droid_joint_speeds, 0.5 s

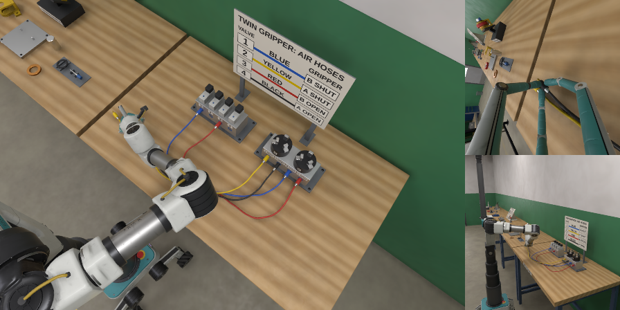R joints 86 13 -128 99 -5 -12 -88, 489 275 921, 19 77 -61, -15 -60 -79, 10, tips 0 -9 198, 12 4 198, -11 5 199. Torso joints 432. Camera 319 -464 1998, 29 25 -92, 67 -74 1

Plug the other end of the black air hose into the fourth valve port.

[0.02, 0.05, 0.00, 0.07, 0.00, -0.08, 0.03, 1.00, 0.000, 0.000, 0.000, 0.000, 0.000, 0.000, 0.000, 0.000, 0.000, 0.000]
